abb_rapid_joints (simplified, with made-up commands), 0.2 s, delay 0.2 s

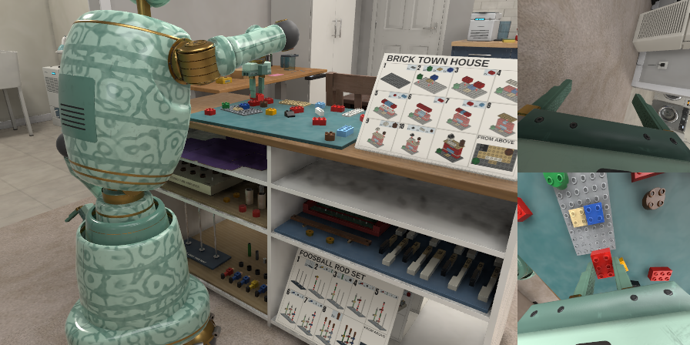R joints 120 18 -101 81 135 -104 14, 591 -78 870, -1 -1 -100, 98 -18 -1, 30. L joints -15 0 3 63 114 81 17, 18 392 361, -43 63 -64, -4 70 72, 110. Torso joints 161. Base. Camera -659 -1045 1148, 74 57 -36, 61 -79 -1
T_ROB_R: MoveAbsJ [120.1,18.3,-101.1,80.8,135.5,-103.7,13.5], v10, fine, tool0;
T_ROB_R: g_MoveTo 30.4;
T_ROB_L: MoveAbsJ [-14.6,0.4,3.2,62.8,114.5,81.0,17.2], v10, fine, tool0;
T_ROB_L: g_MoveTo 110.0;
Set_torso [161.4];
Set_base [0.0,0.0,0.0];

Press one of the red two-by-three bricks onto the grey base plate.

T_ROB_R: MoveAbsJ [116.8,-0.7,-100.3,58.8,135.8,-104.7,13.9], v500, fine, tool0;
T_ROB_R: g_MoveTo 0.3;
Set_base [0.0,0.2,0.0];
